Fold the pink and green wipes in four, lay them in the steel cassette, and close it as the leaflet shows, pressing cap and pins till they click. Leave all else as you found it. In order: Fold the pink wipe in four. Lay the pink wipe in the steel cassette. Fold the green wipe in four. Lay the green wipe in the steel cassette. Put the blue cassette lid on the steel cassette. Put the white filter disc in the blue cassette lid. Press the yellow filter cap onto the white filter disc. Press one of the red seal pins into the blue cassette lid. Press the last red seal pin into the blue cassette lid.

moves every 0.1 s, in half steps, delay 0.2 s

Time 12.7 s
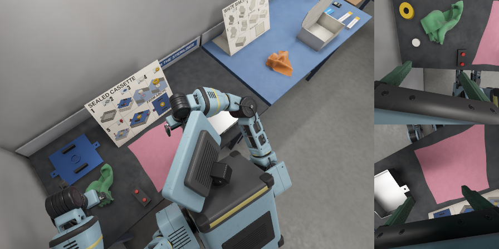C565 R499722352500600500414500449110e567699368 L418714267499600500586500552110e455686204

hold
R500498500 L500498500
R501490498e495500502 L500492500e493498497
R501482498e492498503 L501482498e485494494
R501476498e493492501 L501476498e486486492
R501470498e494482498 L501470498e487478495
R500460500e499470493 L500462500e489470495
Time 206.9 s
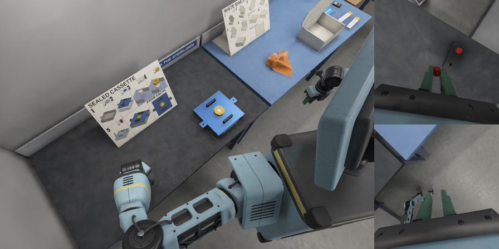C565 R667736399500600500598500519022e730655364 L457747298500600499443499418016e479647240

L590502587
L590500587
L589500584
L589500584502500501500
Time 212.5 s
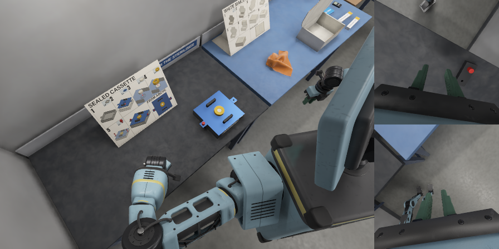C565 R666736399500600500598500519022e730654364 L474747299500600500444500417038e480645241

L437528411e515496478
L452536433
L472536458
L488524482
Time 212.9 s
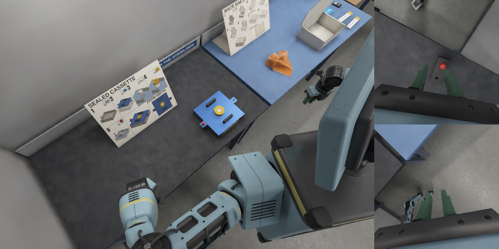C565 R666735399500600500598500519022e730654364 L460751278500600500444500417038e486640233

L496508494
hold
hold
L494524510
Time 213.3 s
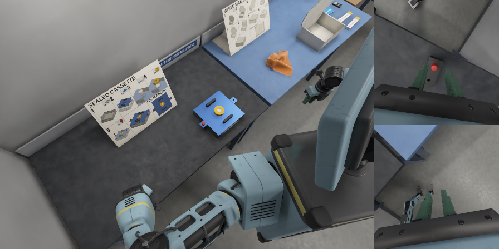C565 R666735399500600500598500519022e730654364 L457755274499600500444500417038e485642233

L486548518499502497500
L489558517
L494550508
L499528502
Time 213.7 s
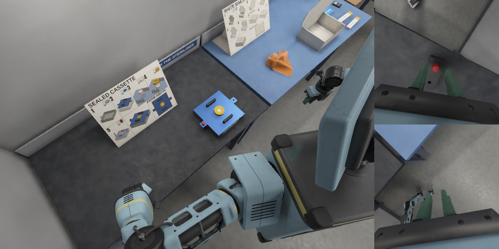C565 R666735399500600500598500519022e730654364 L455762277501600500443500418038e482646236

L500508500
hold
hold
L500500500500500500462
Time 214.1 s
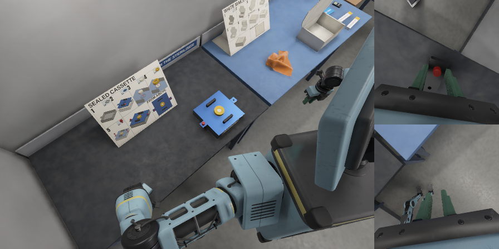C565 R666735399500600500598500519022e730654364 L455767277501600500443500418038e479650240

hold
hold
hold
hold
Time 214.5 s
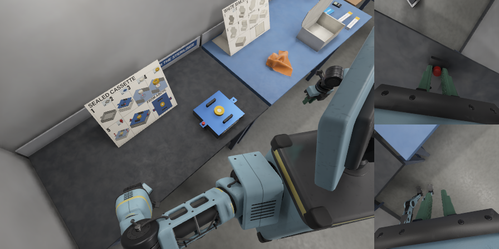C565 R666735399500600500598500519022e730654364 L455767277501600500443500418017e479649240

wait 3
L500480500
L501458503
L509440510e526474469
L521430522
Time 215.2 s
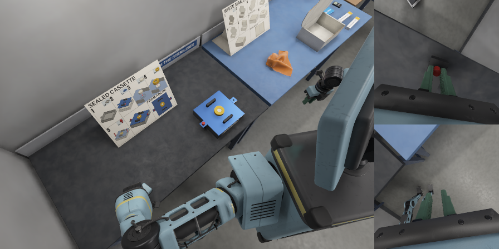C565 R666735399500600500598500519022e730654364 L455764278500600500443500418016e479649239

L540432545
L559442566500498500500
L574466583
L582488590e473520528
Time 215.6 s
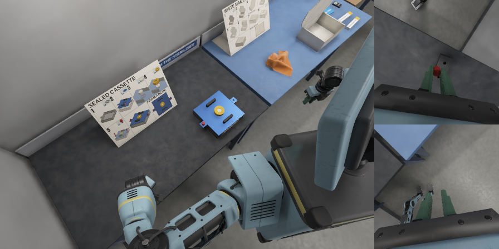C565 R666735399500600500598500519022e730654364 L461750284500600500443500418016e484642234

L587500594
L587500594
L587500594
L587500594502500501500
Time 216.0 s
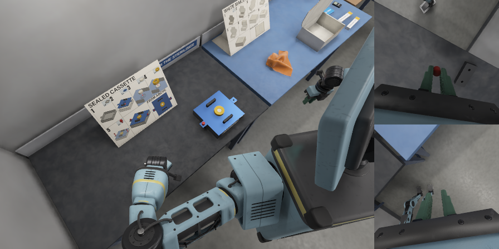C565 R666735399500600500598500519022e730654364 L479747303500600499443500418016e480645240

L587500594
L585500593
L585500593
L587500594
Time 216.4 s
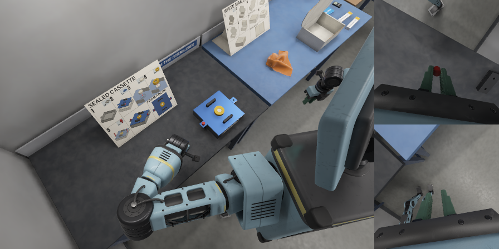C565 R666735399500600500598500519022e730654364 L498747324500600500443500418016e471658257

L587500594
L587500594e516568630
L587500592502500501500e528558631
L587500592e540550629
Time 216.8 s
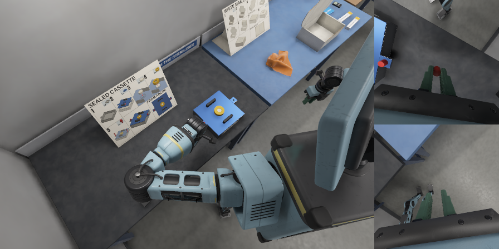C565 R666735399500600500598500519022e730654364 L517747343501600500444500417016e468676282

L585502592
L587500594
L587500594502500501500
L587500592
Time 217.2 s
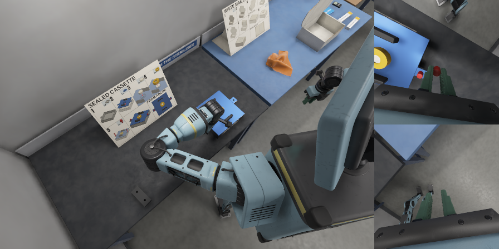C565 R666735399500600500598500519022e730654364 L535747364500600500444500417016e476687309

L585500592
L585500592
L587500594
L585500592
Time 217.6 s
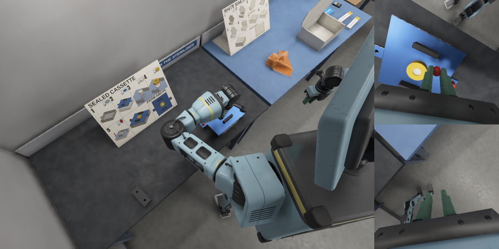C565 R666735399500600500598500519022e730654364 L556747386500600500444500417016e498693337

L584500591502500501500
L579500587
L562498569
L541500547
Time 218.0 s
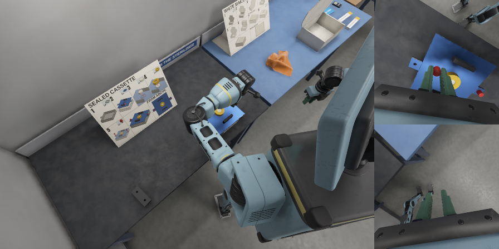C565 R666735399500600500598500519022e730654364 L573747403500600499444499417016e515693349

L520500525
hold
hold
hold
